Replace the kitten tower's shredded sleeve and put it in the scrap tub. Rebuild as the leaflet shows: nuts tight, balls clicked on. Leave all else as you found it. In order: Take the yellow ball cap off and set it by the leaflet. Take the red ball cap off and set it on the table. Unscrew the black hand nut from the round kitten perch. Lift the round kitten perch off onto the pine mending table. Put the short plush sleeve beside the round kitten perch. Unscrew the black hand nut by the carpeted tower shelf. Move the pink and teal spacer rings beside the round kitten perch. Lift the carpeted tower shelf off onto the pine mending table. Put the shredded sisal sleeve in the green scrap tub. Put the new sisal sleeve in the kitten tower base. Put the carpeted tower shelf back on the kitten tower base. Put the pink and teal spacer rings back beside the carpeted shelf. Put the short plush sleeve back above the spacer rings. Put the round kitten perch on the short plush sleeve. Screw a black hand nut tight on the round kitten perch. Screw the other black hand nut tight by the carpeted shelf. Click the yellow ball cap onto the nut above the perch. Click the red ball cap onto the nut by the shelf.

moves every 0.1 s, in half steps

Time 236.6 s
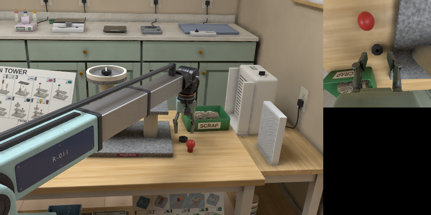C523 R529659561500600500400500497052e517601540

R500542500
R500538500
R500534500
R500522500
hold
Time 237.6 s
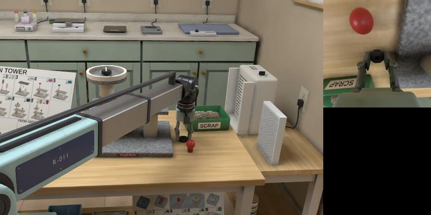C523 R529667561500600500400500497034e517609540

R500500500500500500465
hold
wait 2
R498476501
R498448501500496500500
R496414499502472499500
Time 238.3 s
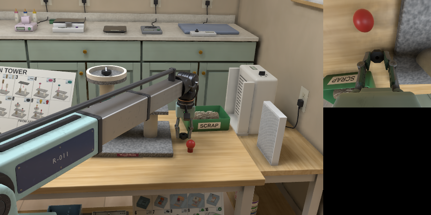C523 R528662561500600500400500495034e516605540

R494394500500442500500
R489386499500412500500
R485388500500394500500
R480398502500384500500
R473404501500382500500
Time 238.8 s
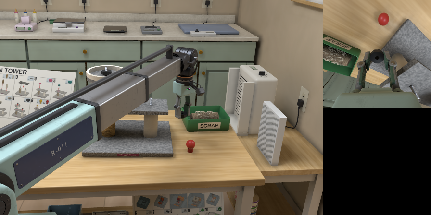C523 R525638561500600500428500430034e514584539

R465412501500380500500
R461416501500380500500
R452420501500380500500
R447424502500380500500
R436428501500380500500
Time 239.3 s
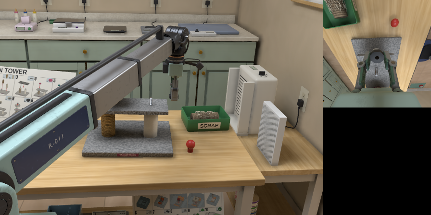C523 R515619562500600500513500401034e506567539

R428432503500380500500
R419438502500382500500
R414448503500390500500
R421482501500418500500
R440518502498450501500
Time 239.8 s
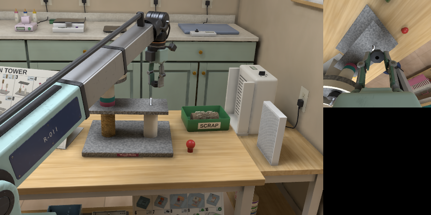C523 R498609562501600500580500440034e490557539

R467550501498478501500
R486562502
R496556499501498502500
R498542501
R500524500
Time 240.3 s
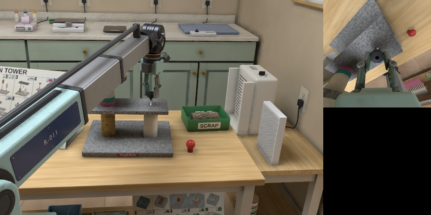C523 R495620562500600500584500445034e486566539

hold
hold
hold
R500512500
R500524500
R500530500
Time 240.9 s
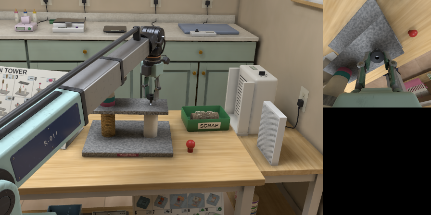C523 R495623562500600500584500445034e486569539

R500528500
R500518500
R500508500500508500500
R500502500500544500500
R500500500500584500500
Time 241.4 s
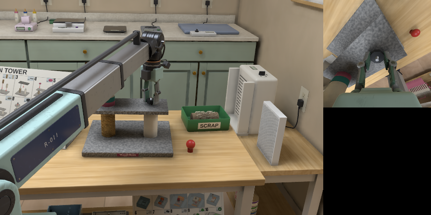C523 R495626562500600500579500439034e486572539

R500500500500612500500
R500500500500622500500
R500500500500624500500
R500500500500624500500
R500500500500624500500
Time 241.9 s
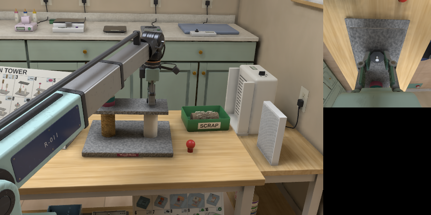C523 R495626562500600500501500400034e486572539

R500500500500624500500
R500500500500624500500
R500500500500624500500
R500500500500624500500
R500500500500624500500
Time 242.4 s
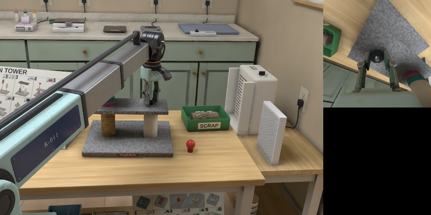C523 R495626562500600500419500442034e486572539

R500500500500624500500
R500500500500626500500
R500500500500626500500
R500500500500624500500
R500500500500624500500
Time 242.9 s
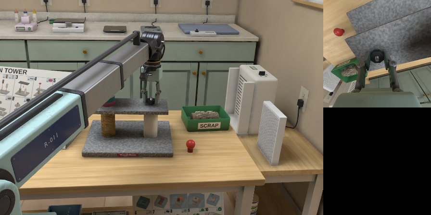C523 R495627562500600500406500534034e486573539

R500500500500618500500
R500500500500590500500
R500500500500556500511
R500500500500526500500
hold
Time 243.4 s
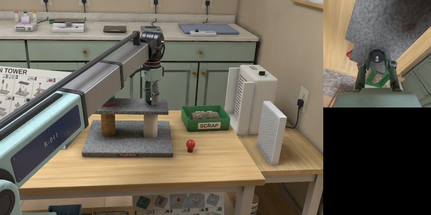C523 R495627562500600500443500582040e486573539

hold
R500500500500492500500
R500500500500456500500
R500500500500414500500
R500500500500384500500
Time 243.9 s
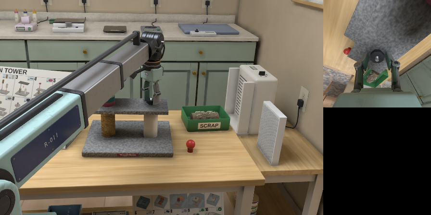C523 R495627562500600500426500567045e486573539

R500500500500376500500
R500500500500374500500
R500500500500374500500
R500500500500372500500
R500500500500372500500
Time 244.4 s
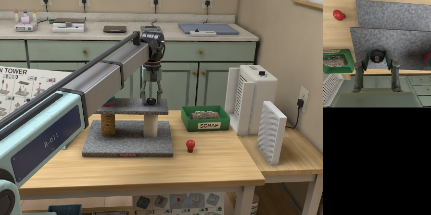C523 R495627562500600500403500477045e486573539

R500500500500372500500
R500500500500372500500
R500500500499374498500
R500500500499380498500
R500500500500416500500
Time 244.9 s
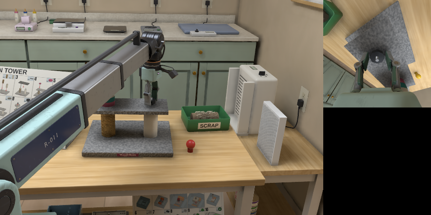C523 R495627562500600500464500407045e486573539

hold
hold
R500500500500498500460
R500500500500500500460
R500500500500500500460
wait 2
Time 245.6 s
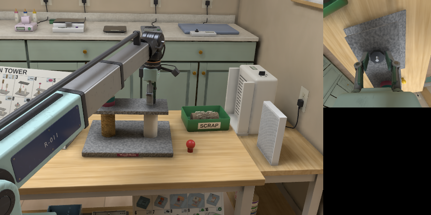C523 R495627562500600500482500402045e486573539

hold
hold
R500500500500500500462
hold
hold
R500500500500542500500
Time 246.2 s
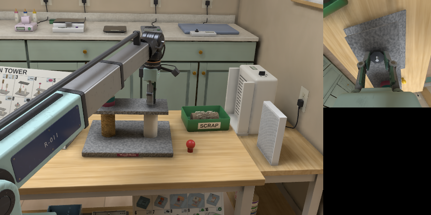C523 R495627562500600500482500402034e486573539

R500500500500586500500
R500502500500616500500
R500502500500622500500
R500502500500622500500
R500502500500624500500
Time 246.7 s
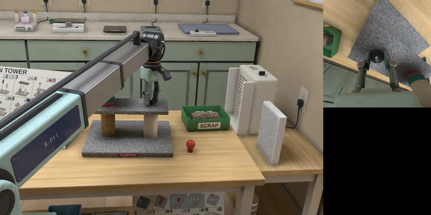C523 R495627562500600500418500443034e486573539

R500502500500624500500
R500502500500624500500
R500502500500624500500
R500502500500624500500
R500502500500624500500
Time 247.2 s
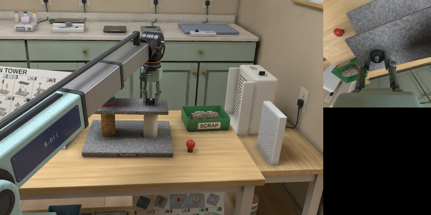C523 R495627562500600500406500534034e486573539

R500500500500618500500
R500500500500588500500
R500500500500554500511
R500500500500524500500
hold
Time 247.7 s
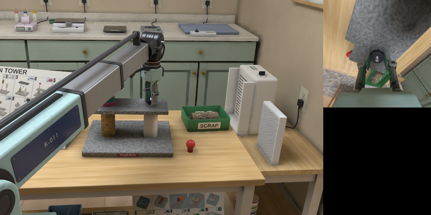C523 R495627562500600500443500582035e486573539

hold
hold
hold
R500500500500494500500
R500500500500456500500
R500500500500414500500
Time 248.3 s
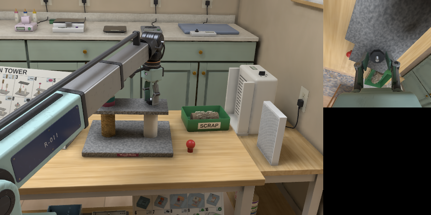C523 R495627562500600500437500578045e486573539

R500500500500384500500
R500500500500376500500
R500500500500374500500
R500500500500374500500
R500500500500372500500
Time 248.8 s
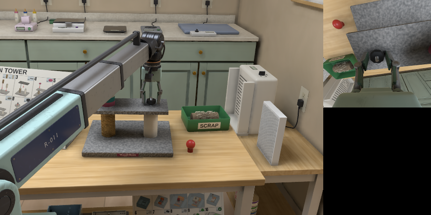C523 R495627562500600500400500497045e486573539

R500500500500372500500
R500500500500372500500
R500500500500374500500
R500500500500374500500
R500500500500380500500
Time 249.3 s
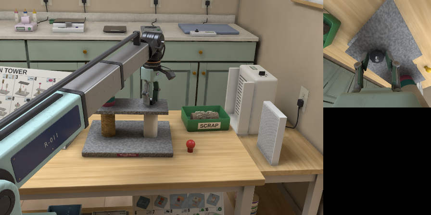C523 R495627562500600500447500415045e486573539

R500500500500416500500
R500500500500458500500
hold
R500500500500498500460
R500500500500500500460
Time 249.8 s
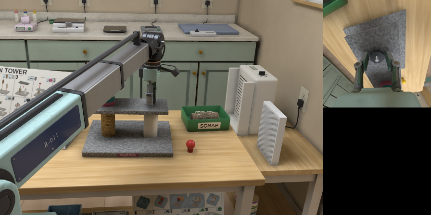C523 R495627562500600500482500402045e486573539

R500500500500500500460
R500500500500500500465
hold
hold
R500502500500544500500
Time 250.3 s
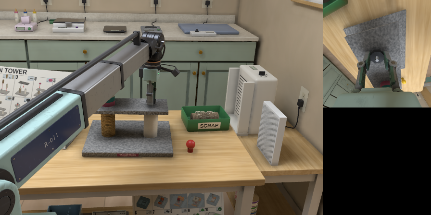C523 R495627562500600500481500402034e486573539

R500502500500586500500
R500502500500616500500
R500502500500622500500
R500502500500622500500
R500502500500624500500
